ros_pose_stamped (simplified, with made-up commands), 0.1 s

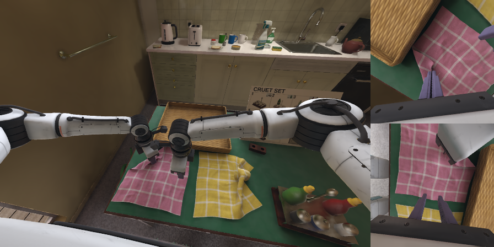R 372 64 67, 0 0 -100, 100 0 0, 38. L 420 221 18, 0 0 -100, -71 -71 0, 2. Base. Head 9 46. Camera 150 13 594, 69 11 -72, 16 -99 0
right_pose: {position: {x: 0.3722, y: 0.0637, z: 0.0666}, orientation: {x: -0.707, y: -0.707, z: -0.002, w: 0.001}}
right_gripper: {position: 0.0375}
left_pose: {position: {x: 0.4196, y: 0.2206, z: 0.0182}, orientation: {x: 0.924, y: -0.382, z: -0.001, w: 0.001}}
left_gripper: {position: 0.0021}
base: {forward: 0.0000, left: 0.0000, turn_left: 0.000}
head: {pan: 0.161, tilt: 0.798}

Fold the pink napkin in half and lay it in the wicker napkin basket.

right_pose: {position: {x: 0.3722, y: 0.0637, z: 0.0665}, orientation: {x: -0.707, y: -0.707, z: -0.002, w: 0.001}}
left_pose: {position: {x: 0.4214, y: 0.2219, z: 0.0232}, orientation: {x: 0.924, y: -0.382, z: 0.000, w: 0.001}}
left_gripper: {position: 0.0023}
base: {forward: -0.0001, left: 0.0000, turn_left: 0.000}
head: {pan: 0.162, tilt: 0.798}
